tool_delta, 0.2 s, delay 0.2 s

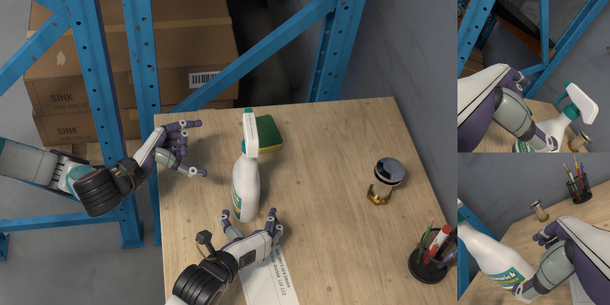R 77 988 599, -3 34 94, 100 0 3, 82, tips 15 -2 122, 21 95 122, 4 96 123, -13 96 119, -27 93 103. L -31 880 690, 97 21 10, 7 14 -99, 65, tips 15 10 122, 15 -104 118, 6 -36 86, -8 -31 78, -18 -32 71. Camera 1987, 3 79 61, 100 -3 0

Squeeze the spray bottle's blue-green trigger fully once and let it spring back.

R504502469500500500504t500499500i500503499m500502500r500503500l499504498 L500500502500500500499t500500500i500500500m500500499r500500499l500500500
